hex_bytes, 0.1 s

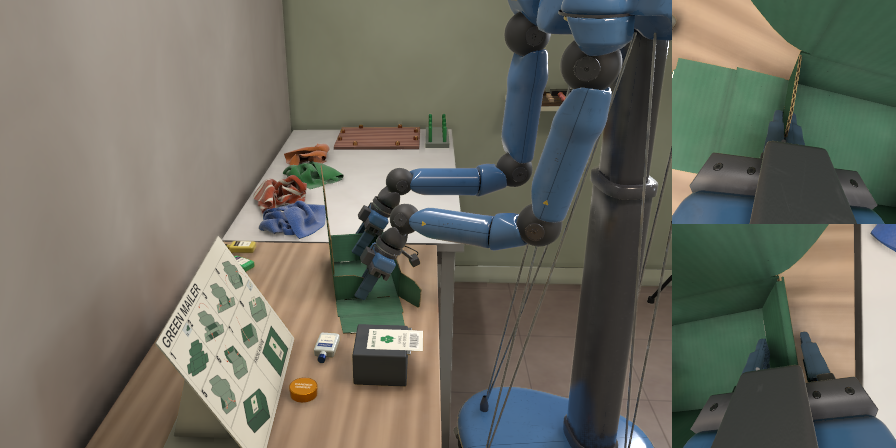R 25 830 1762, -55 84 -4, -6 1 100, 46. L 29 851 1534, -51 86 -6, -11 0 99, 6. Base. Camera 871, -2 39 92, 100 4 0

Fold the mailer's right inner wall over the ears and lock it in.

800800800800800800842800800800800800800F0F800800800
